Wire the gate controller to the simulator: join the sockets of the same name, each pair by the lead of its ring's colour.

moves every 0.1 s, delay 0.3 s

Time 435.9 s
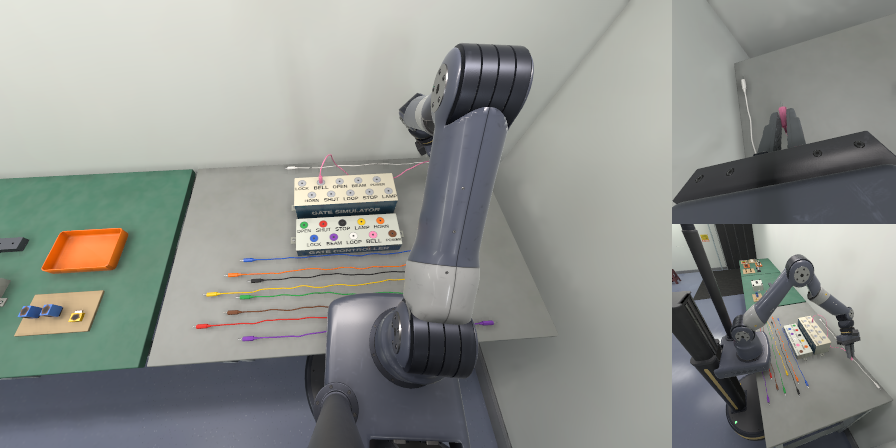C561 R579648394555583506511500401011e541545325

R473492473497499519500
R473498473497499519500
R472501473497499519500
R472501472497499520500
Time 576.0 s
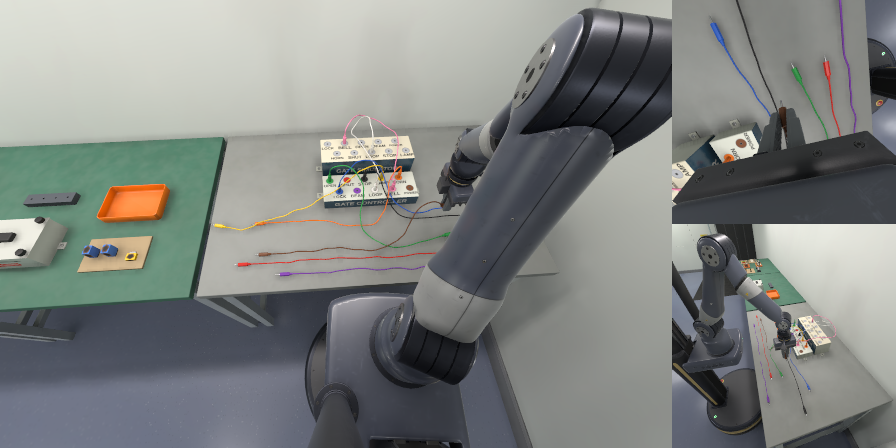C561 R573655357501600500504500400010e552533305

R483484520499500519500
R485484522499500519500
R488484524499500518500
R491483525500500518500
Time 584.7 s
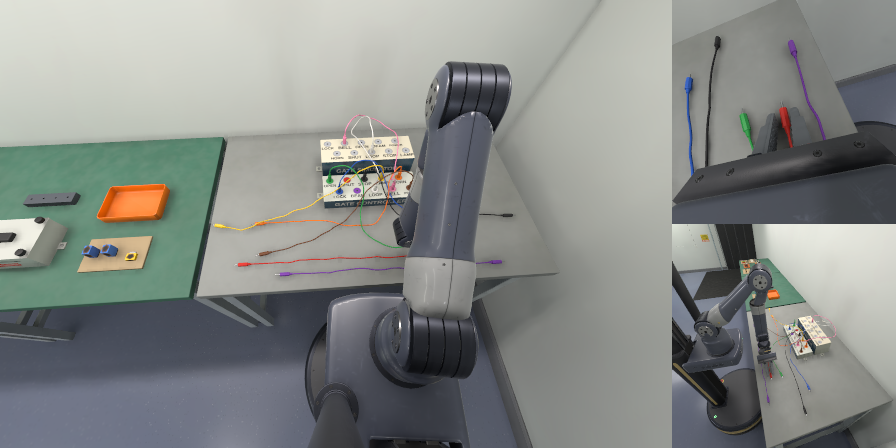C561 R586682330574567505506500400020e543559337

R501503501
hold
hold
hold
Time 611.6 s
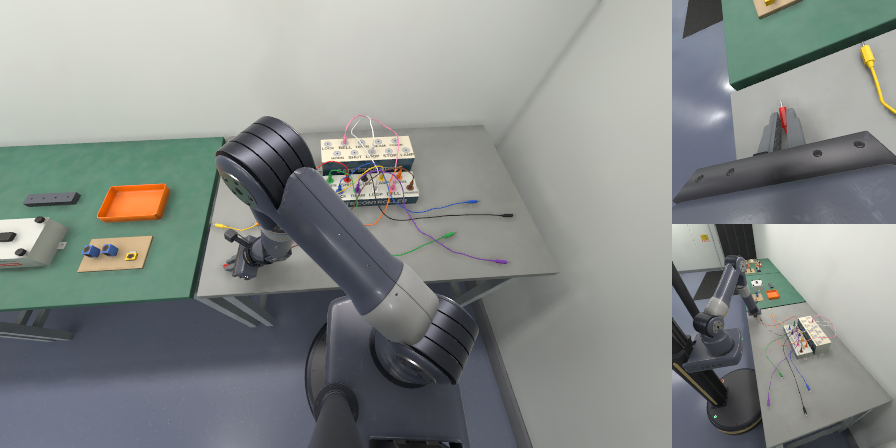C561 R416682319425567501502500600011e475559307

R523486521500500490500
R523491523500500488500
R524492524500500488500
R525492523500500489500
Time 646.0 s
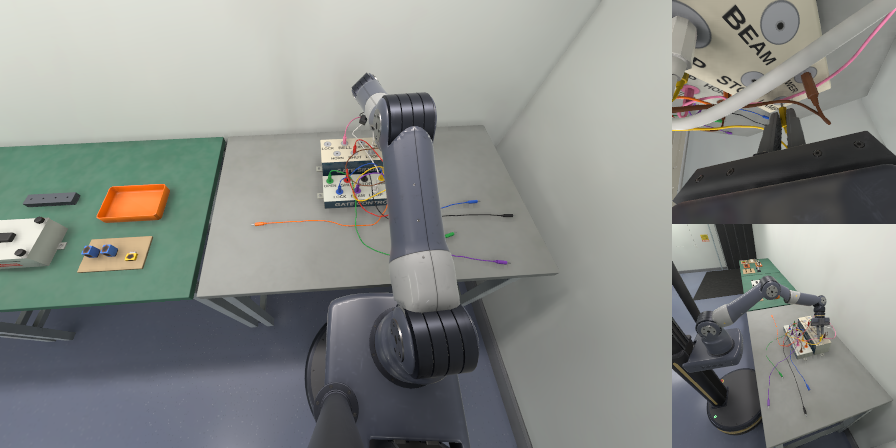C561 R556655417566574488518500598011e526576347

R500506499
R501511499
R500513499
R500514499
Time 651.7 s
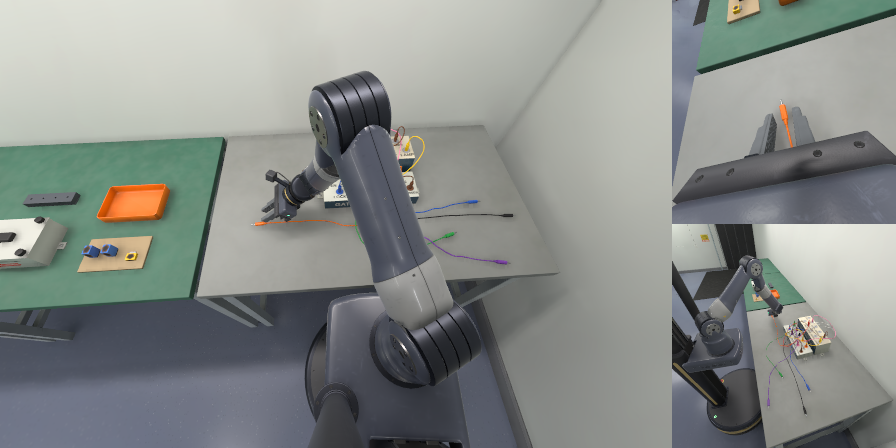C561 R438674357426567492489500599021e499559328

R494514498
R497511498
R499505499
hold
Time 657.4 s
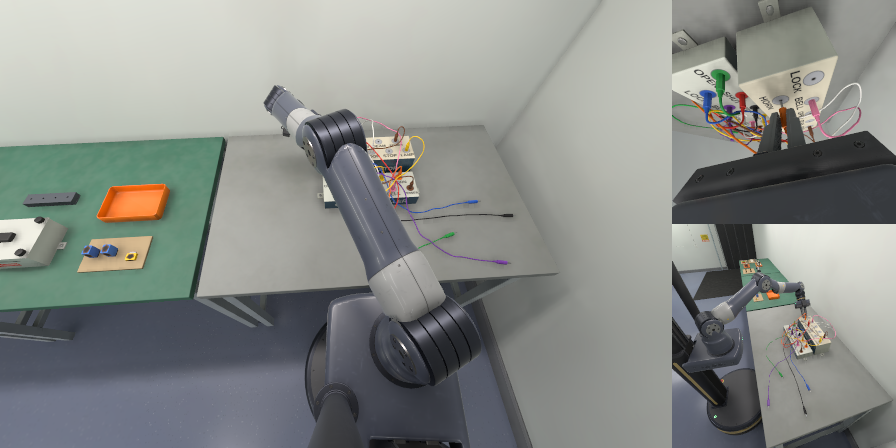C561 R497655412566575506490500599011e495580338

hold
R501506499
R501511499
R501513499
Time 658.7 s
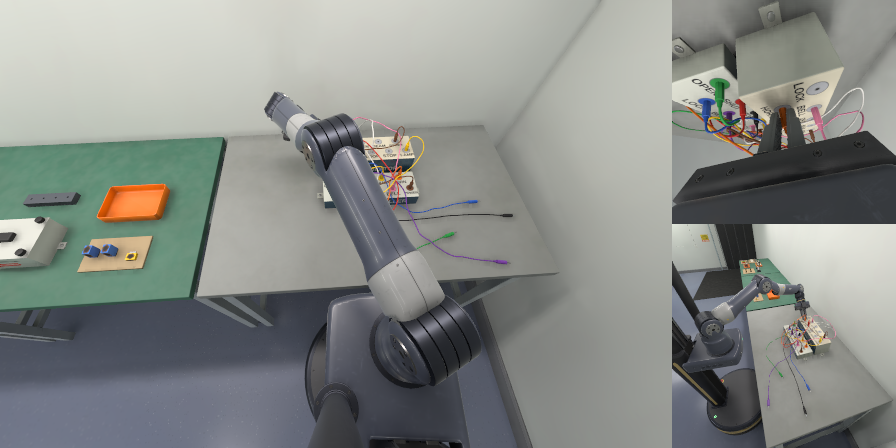C561 R496658413567574507490500599011e494582339

hold
R501497499500500500512
hold
hold
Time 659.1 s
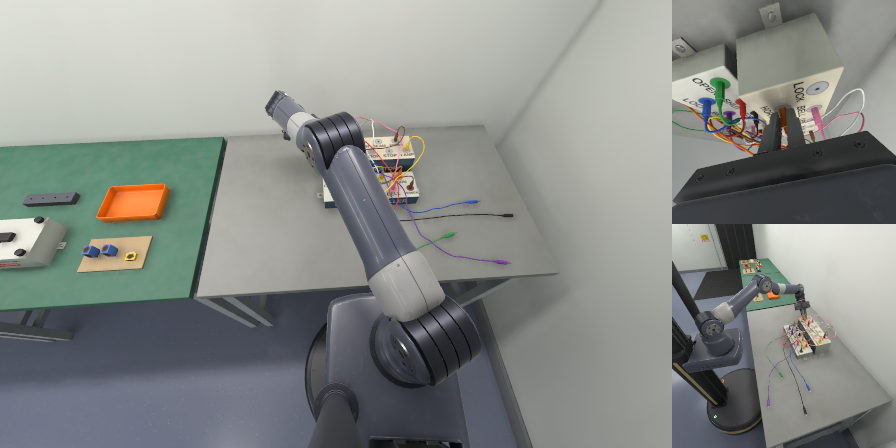C561 R497658412566575506490500599011e495581339

hold
R499493499
R496480498
R496470496501498501500
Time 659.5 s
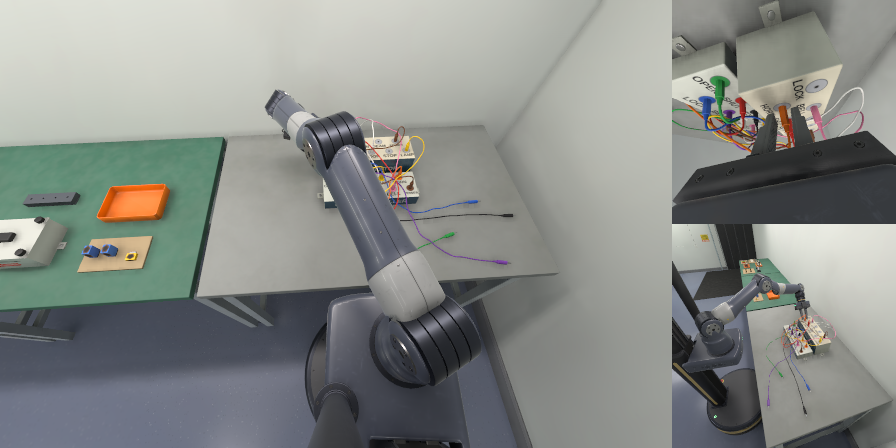C561 R497657412566575506490500599023e495581339

R500465493500494503500
R507471489499490506500
R516484486498486508500
R522493484498484508500
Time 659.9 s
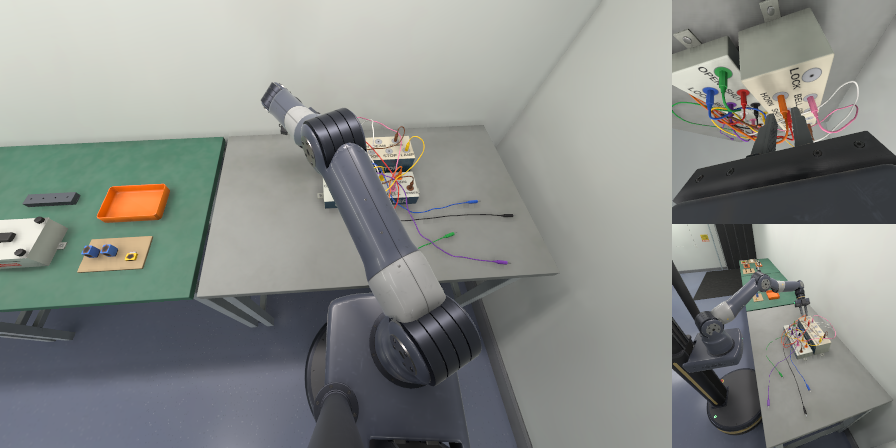C561 R495648412565575508487500599023e496572335

R523496483497483508500
R521497482497483508500
R522496482496483508500
R523496481495483508500
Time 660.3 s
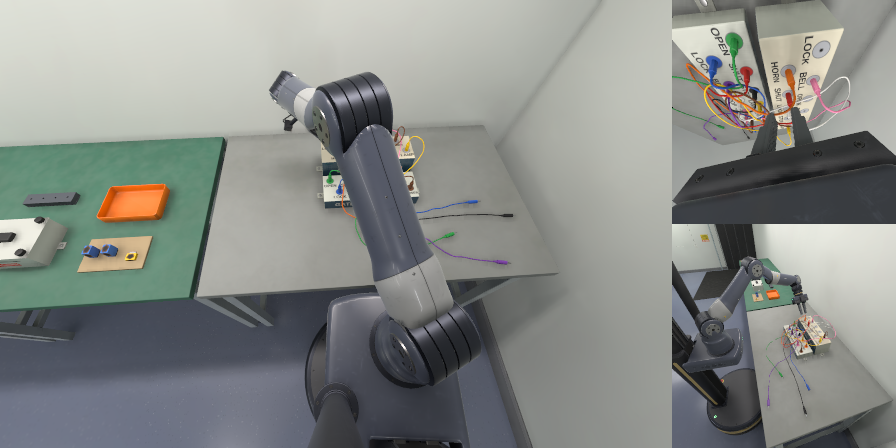C561 R502642406553582519466500594023e505552325

R522497482495484508500
R522498482495484507500
R522498481494483507500
R522498481493484507500
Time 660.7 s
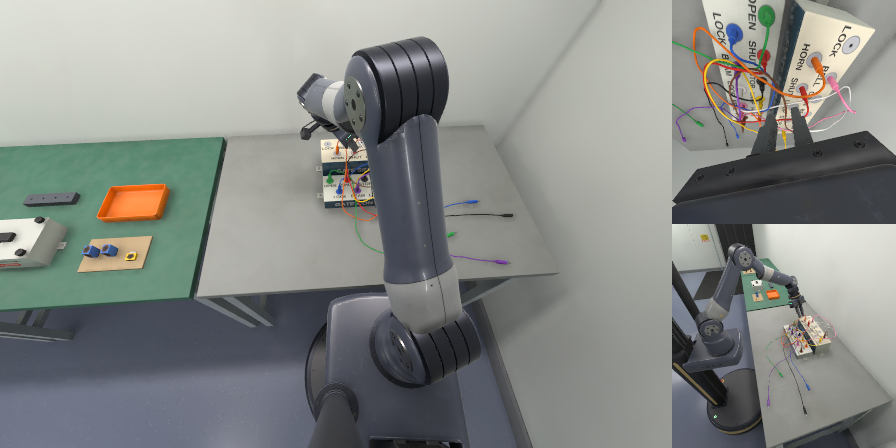C561 R510641399539589525445500584023e513542318

R523499481493484506500
R522500481493483505500
R522500481493483505500
R523500480492483504500
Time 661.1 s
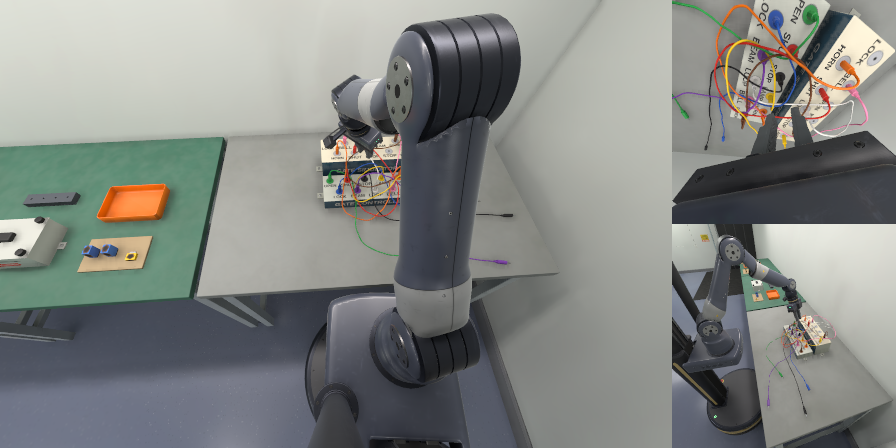C561 R519640391522594525427500568023e523534310

R523500479491483504500
R522500480491483503500
R523500480492483503500
R524500479491483502500
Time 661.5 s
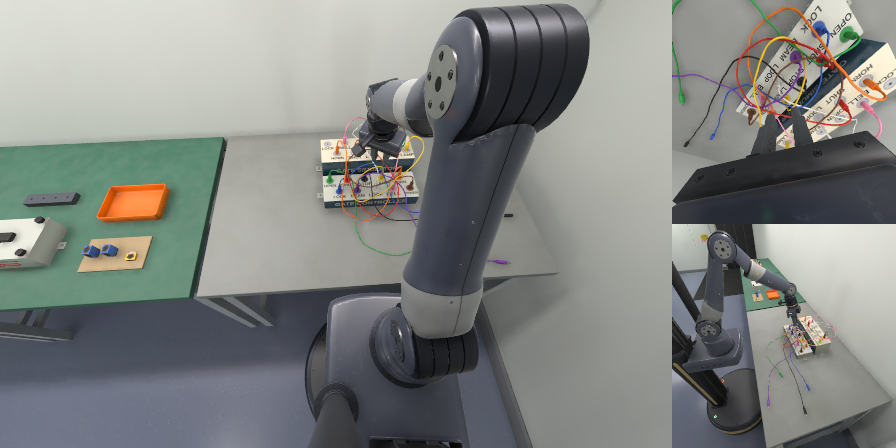C561 R529640383510598518412500547023e531531305

R524499479491483502500
R523499480491483501500
R524500479491483500500
R524500479491484500500
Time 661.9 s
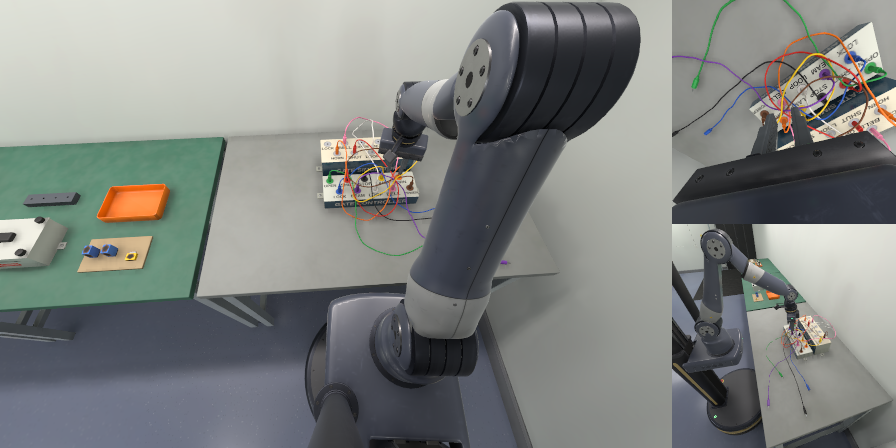C561 R540640373501600505402500520023e537530303

R525500479491484499500
R525499480491483499500
R525499480490483498500
R526499480491483497500
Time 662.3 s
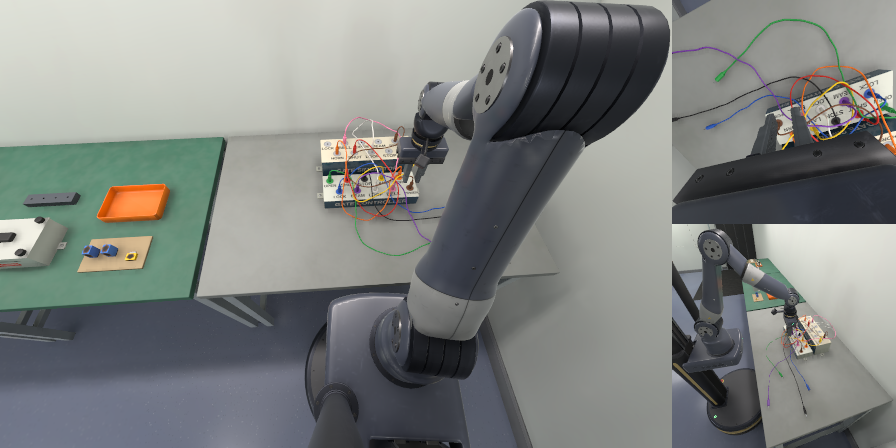C561 R549640366500600493400500497023e540530303

R526499480491484497500
R526499479491484497500
R526500480492483496500
R526500480492483495500
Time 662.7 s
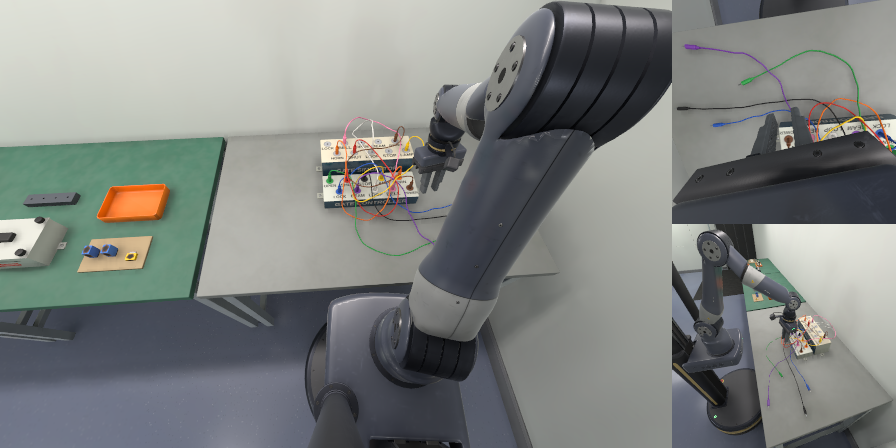C561 R560640357506598480404500472023e543530303

R526499481492484495500
R526501481493484494500
R527503481493483494500
R527506482493483494500
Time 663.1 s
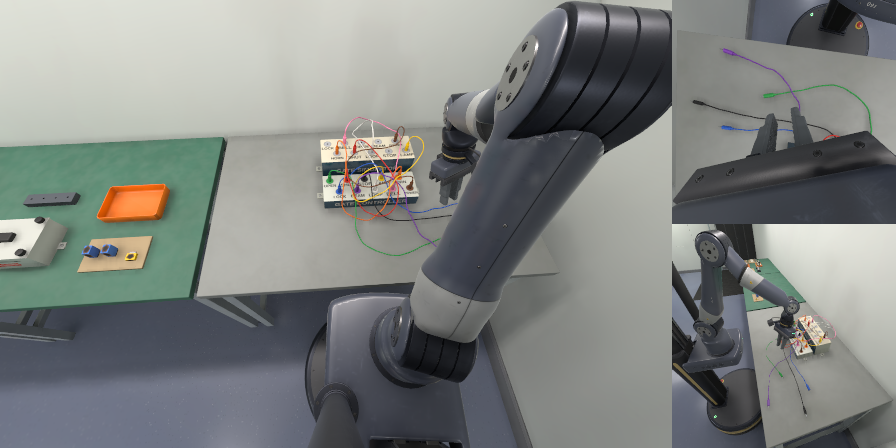C561 R572640348517594471414500448023e545530302

R527509482494483493500
R527512482495484492500
R527514483495484492500
R527517483495483492500
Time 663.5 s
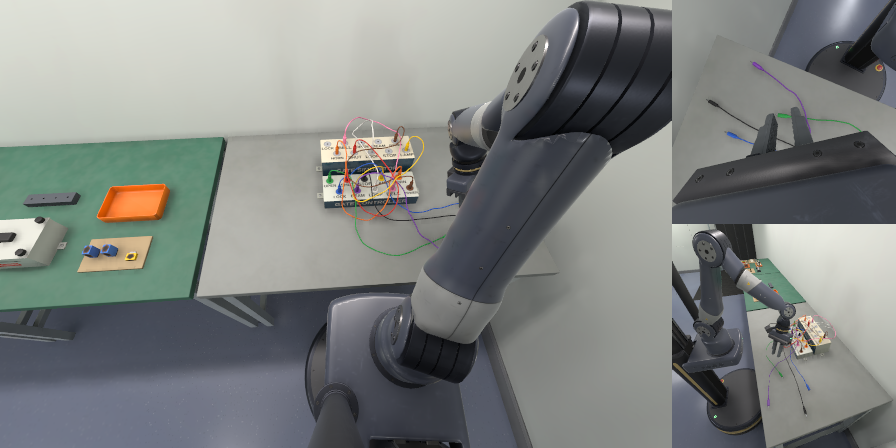C561 R585642339535588468433499426023e547530301

R527521483495483492500
R527523484496484491503
R527525484497484491500
R526525485498483491500
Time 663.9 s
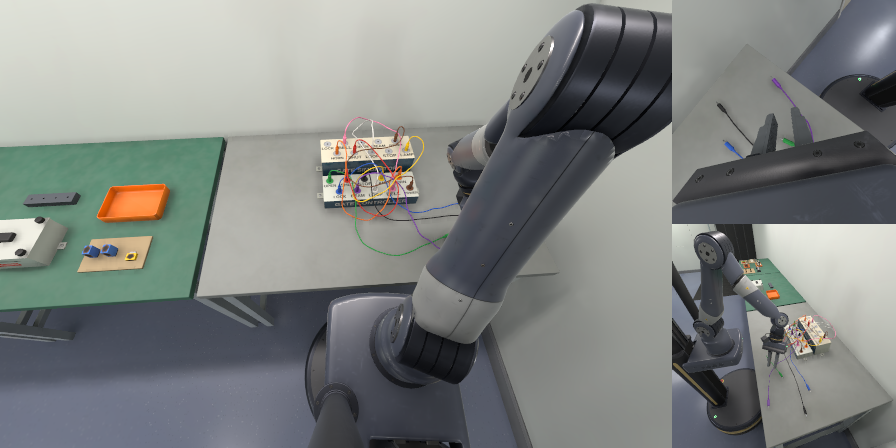C561 R597649332553580472454500411023e550532304

R526525485498484491500
R522526488499487493500
R516527492500490495500
R510522495500494497500
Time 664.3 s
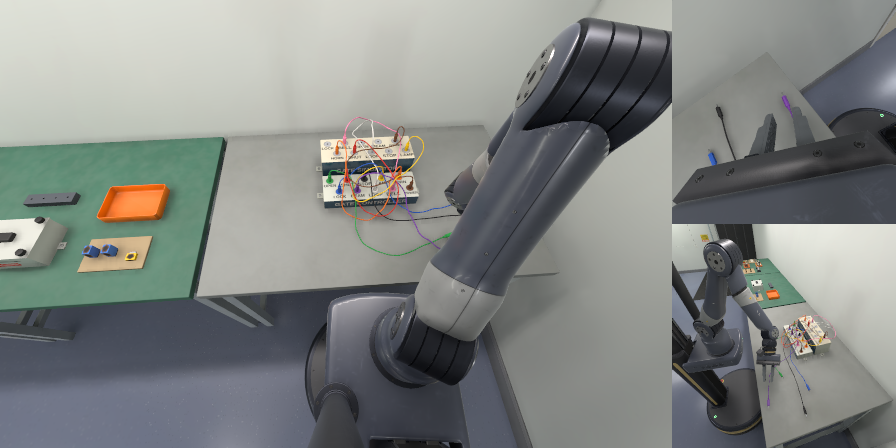C561 R609660325568571484477500403026e559539312

R506515498
R503508499
R501504500
R501502500
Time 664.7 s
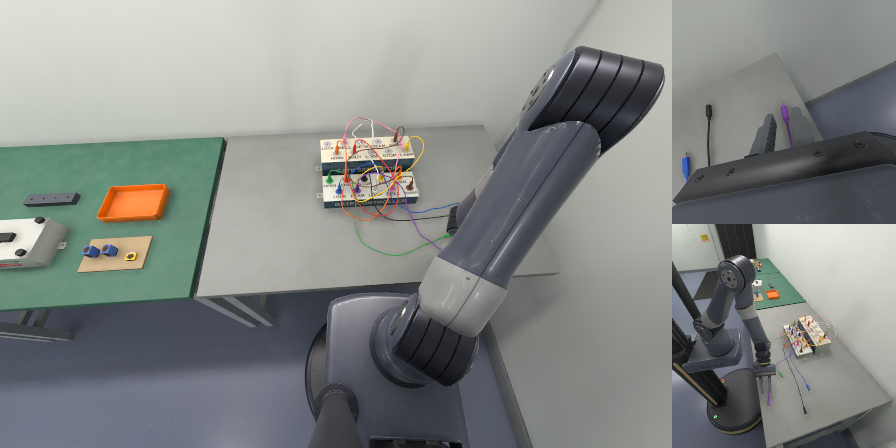C561 R615671322574567492490500401026e568548319

hold
hold
hold
hold
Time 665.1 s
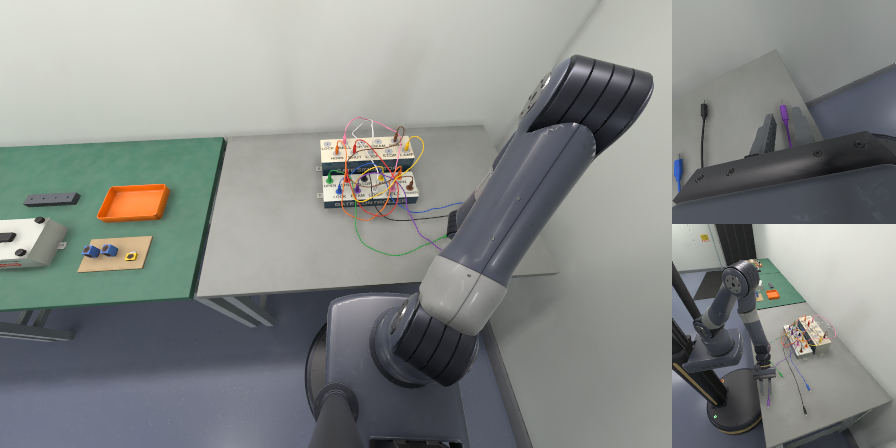C561 R616673322574567492490500401026e568549320

hold
R499500500
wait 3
R506507500500501500494
R512515501
R513518501500501500500
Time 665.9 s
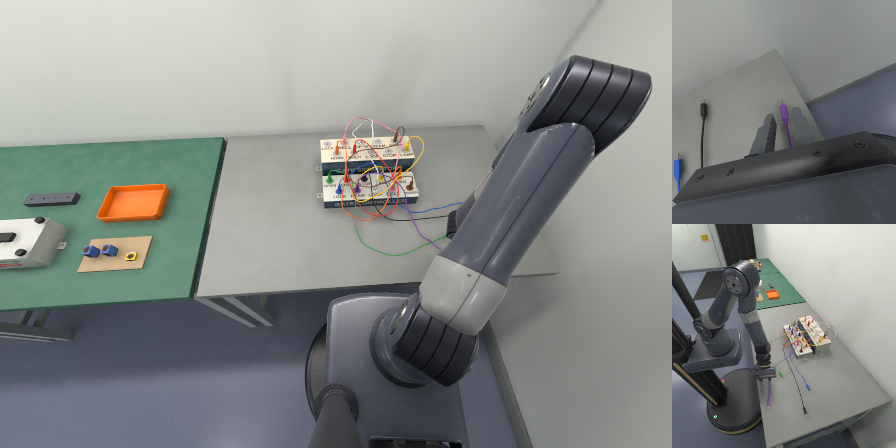C561 R616673322574567492490500401026e568549320

R510517500
R506515500
R503511499
R501505499
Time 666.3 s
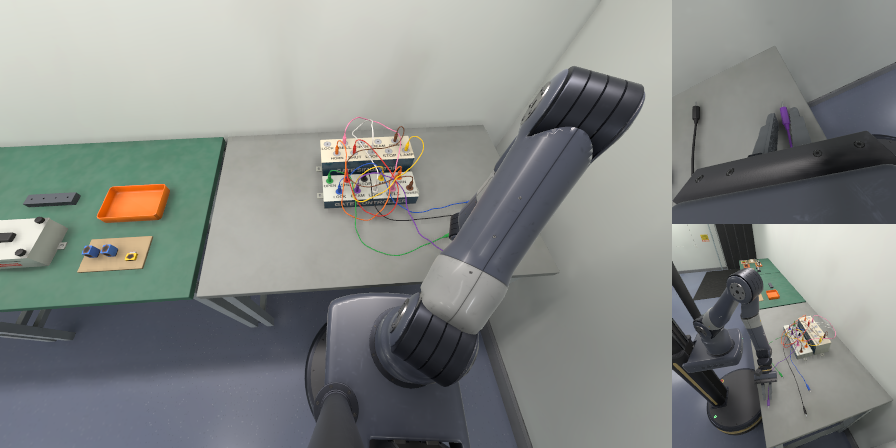C561 R620679322574567491488500401020e574556324

hold
R501502499500500500481
hold
hold
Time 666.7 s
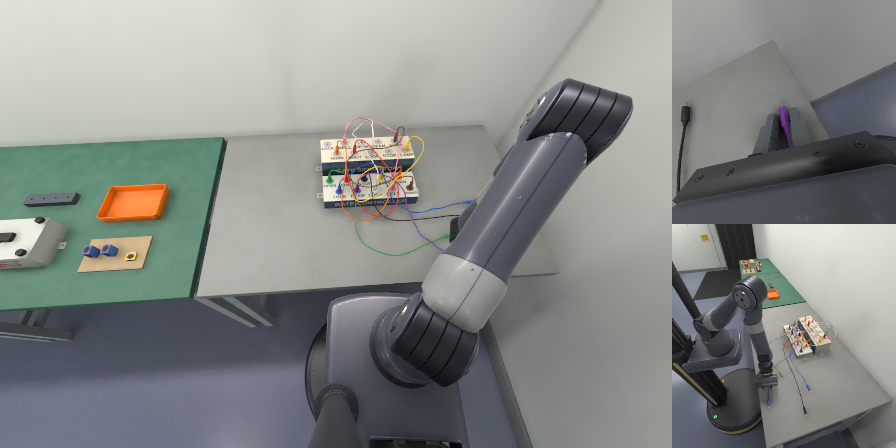C561 R621683322574567491488500401019e576559325

R501502502
hold
hold
hold
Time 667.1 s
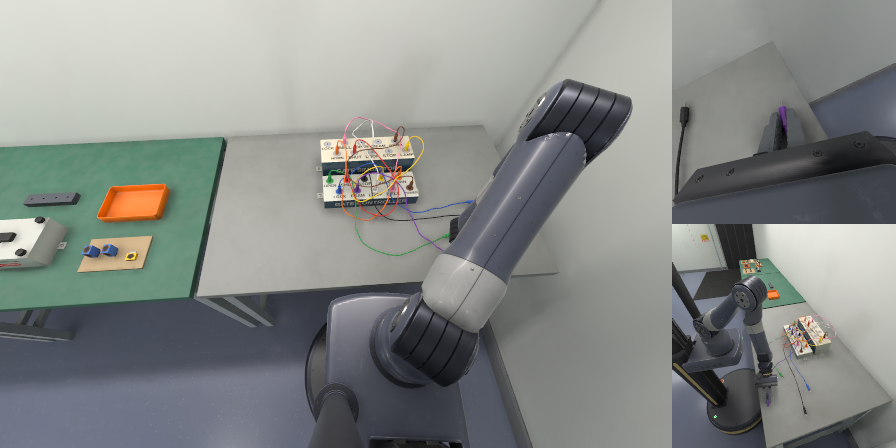C561 R621682322574566491488500401011e576559325

hold
R500488501
R500473502501500501500
R496460504501501503500
R492455507500502504500
R486453513500503506500
R482454519501503509500
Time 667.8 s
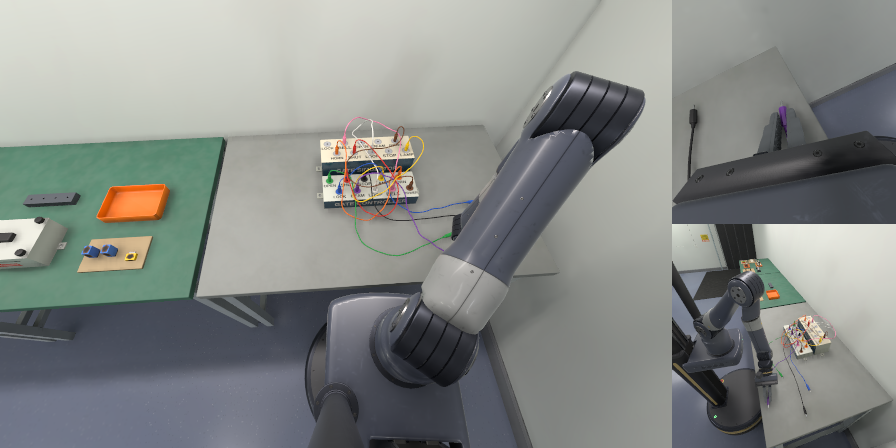C561 R621675323573567491488500401010e571548318

R480454522502503510500
R480455522502503510500
R478457524502504512500
R475461527502505513500
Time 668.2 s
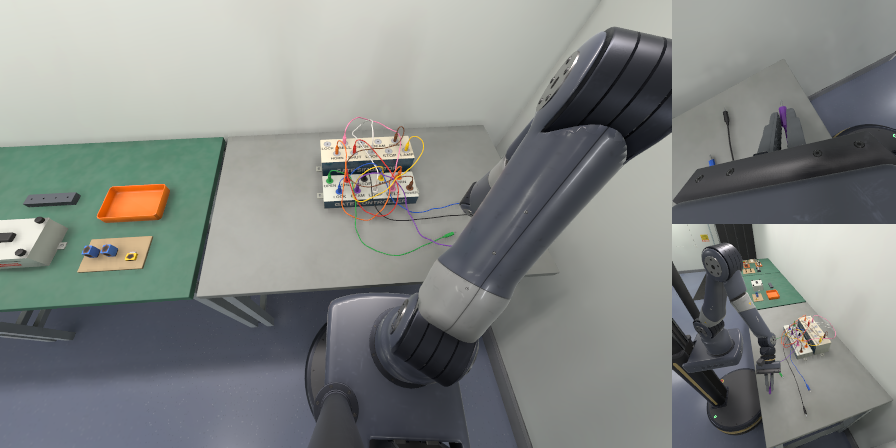C561 R615654330566575489484500401010e557532302

R471466532503505515500
R468474535504505516500
R466482539504506517500
R465490541505506518500
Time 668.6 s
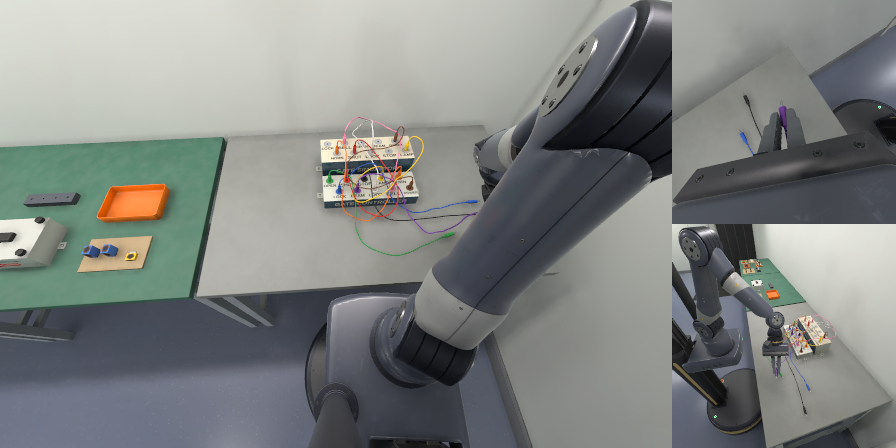C561 R606638340553584489478500402010e549527294

R464497541506506518500
R464501541506507518500
R464503541506507517500
R465502542506506517500
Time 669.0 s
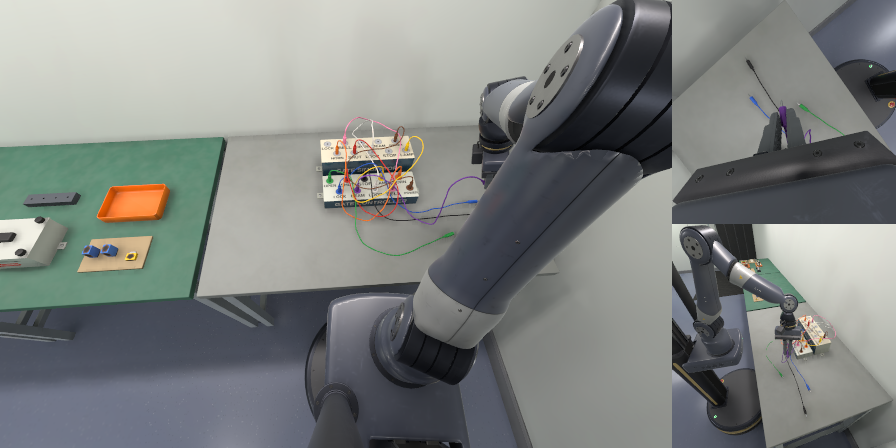C561 R591629356530595491470500404010e547527295

R464501542507506517500
R465502542508507518500
R465502543508507517500
R465502543508507517500
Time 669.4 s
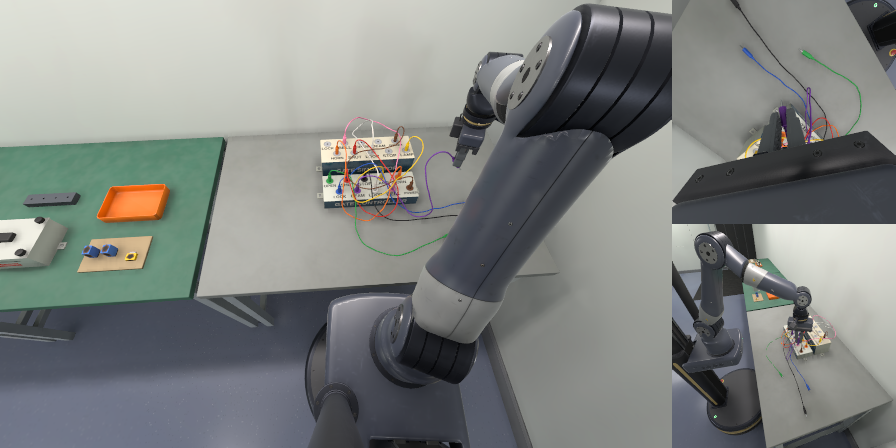C561 R575629375504600499462500408010e549531304

R465502542509507516500
R465503543510507516500
R466504542509507516500
R466506543510507516500
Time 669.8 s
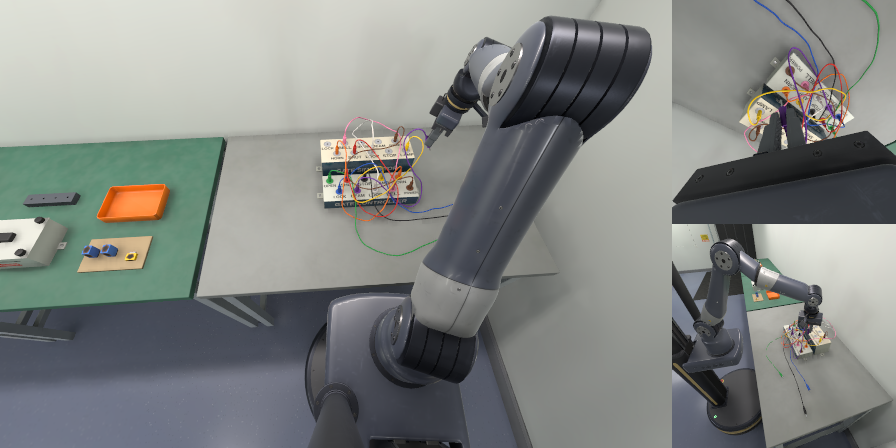C561 R557629396476596513452500412010e549538315

R466509543510507516500
R468514540510506515500
R478526529508505510500
R488537516504503506500
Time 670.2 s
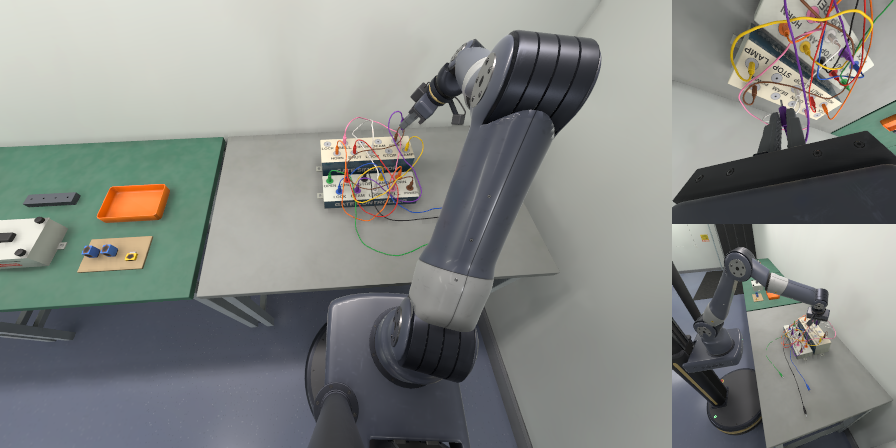C561 R544630413459587528445500417010e549543322

R496539506501502503500
R500532501
R501521498
R501512498
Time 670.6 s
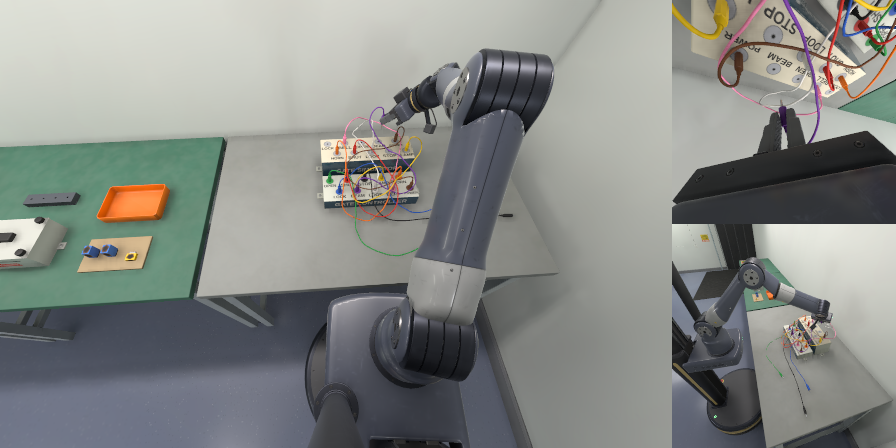C561 R533642427448575540439500421010e549554333

R500507498500500500500
R500503499
R500501499
R501500499
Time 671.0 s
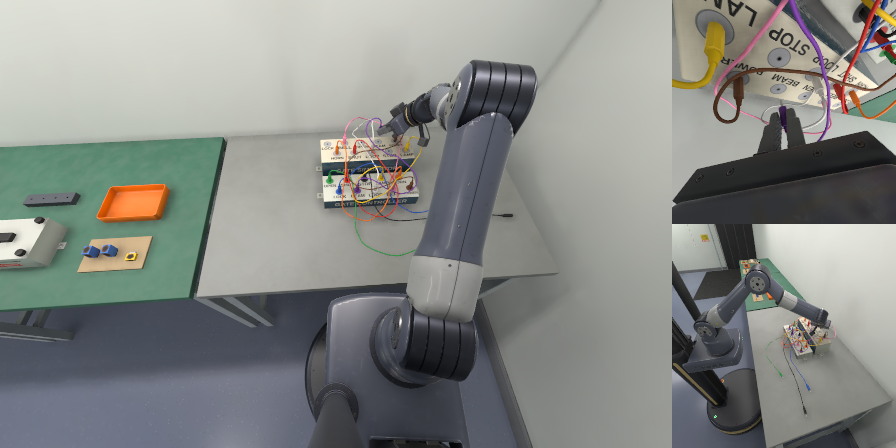C561 R533650427448575540439500421010e549557335

hold
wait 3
R500505499
R500510499
R501511499
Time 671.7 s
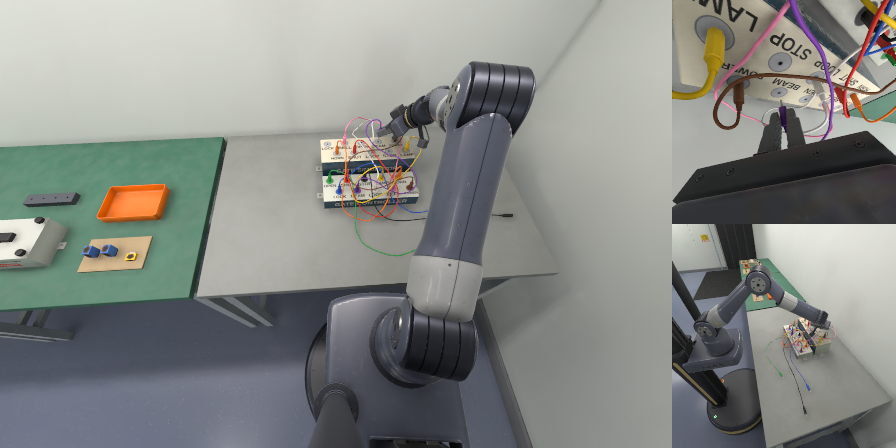C561 R533651427448575540439500421010e550557335

R501508499
R500504499
hold
hold
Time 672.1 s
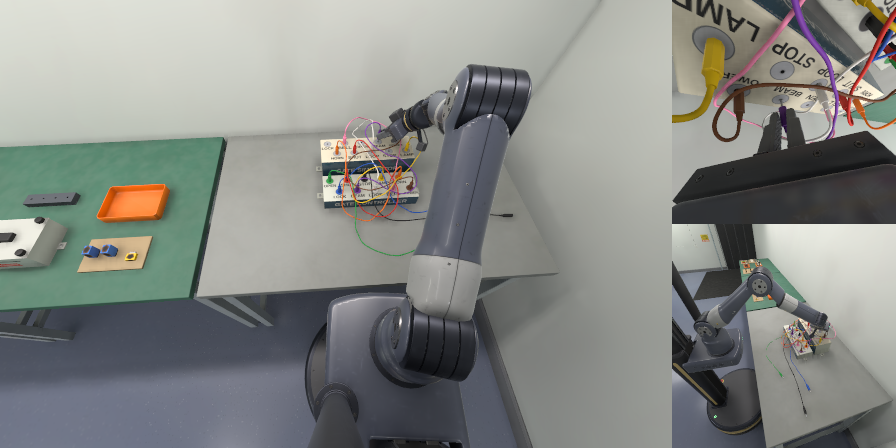C561 R533654427448575540439500421010e550559336

hold
R500505499
R500510499
R500512499
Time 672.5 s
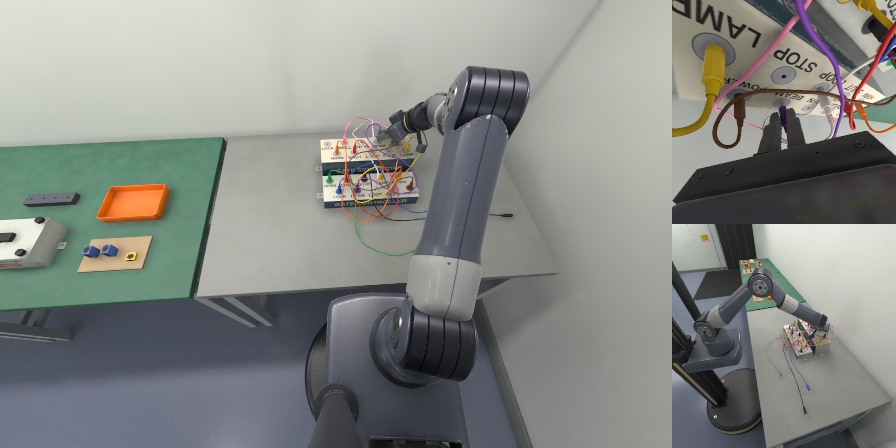C561 R533655427448575540439500421010e550560337

R500514499
R500511499
hold
R500508499
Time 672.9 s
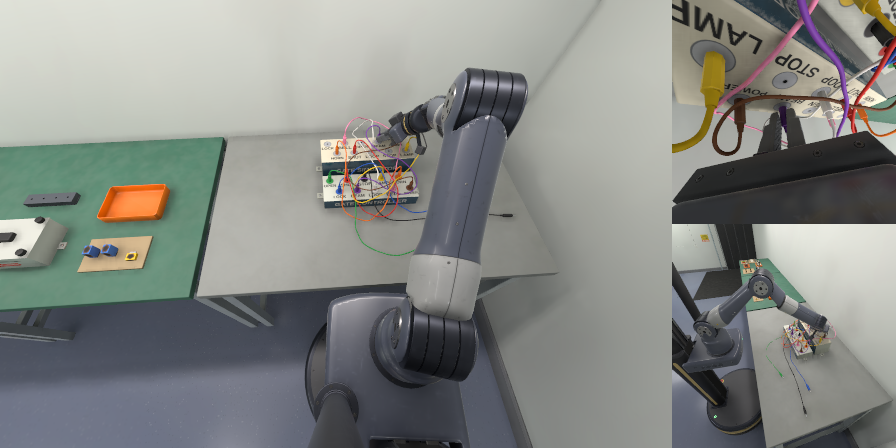C561 R533658427447574541439500421011e550561338

R500504499
R500501499
R500499499
R500498499
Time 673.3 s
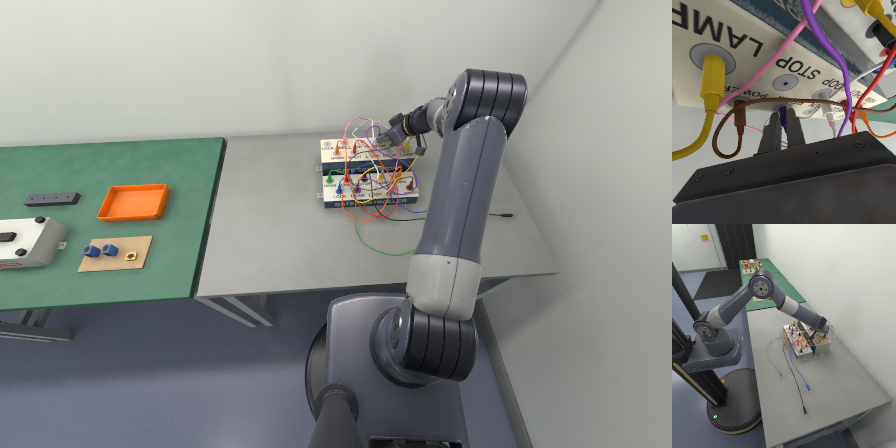C561 R533657427447574541439500421010e550561338

hold
hold
R500498499500500500512
hold
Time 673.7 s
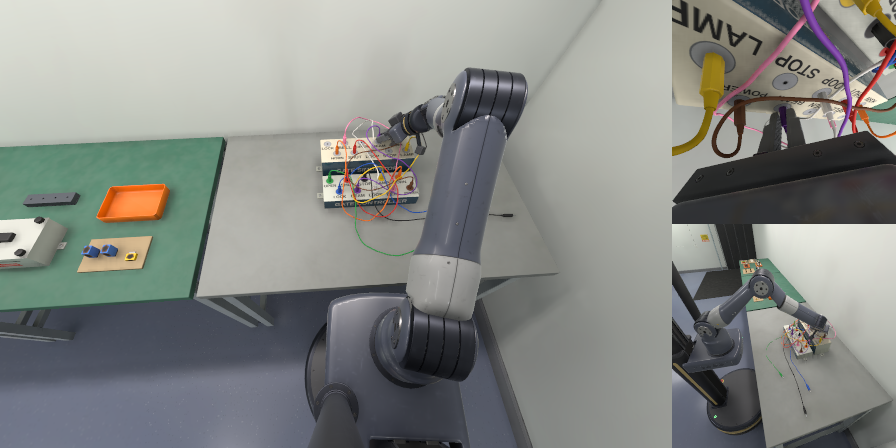C561 R533657427448575540439500421010e550561337

hold
hold
R502492498
R505479496
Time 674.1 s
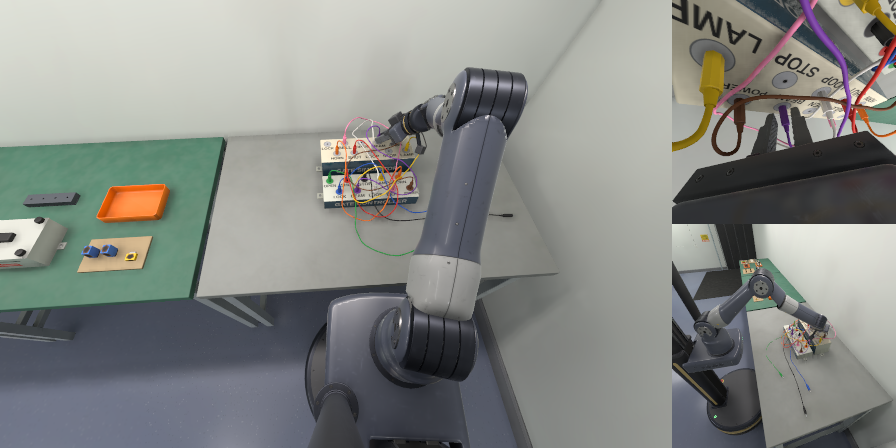C561 R533657427448575540439500421022e550561337

R508469492499499499500
R512465488497497496500
R515471485495494492500
R517482483493491489500
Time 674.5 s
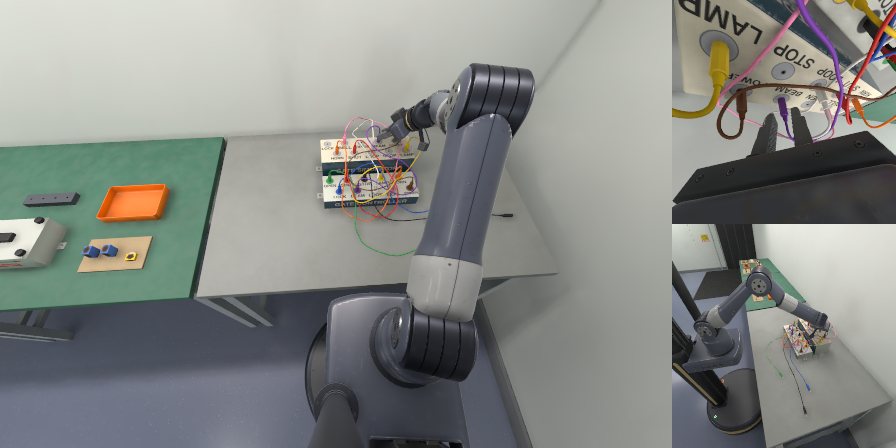C561 R535649425448576540439500421022e550556334

R518492482492490487500
R518495480492489486500
R517496479492489486500
R517497478492490486500
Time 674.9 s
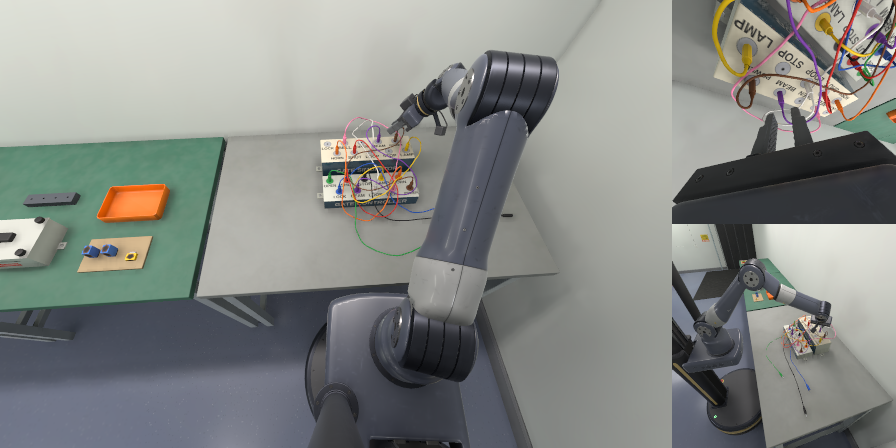C561 R541641420455585528447500415022e550552330

R518498477493490485500
R518499476494489485500
R518500475495489485500
R517500474496489484500
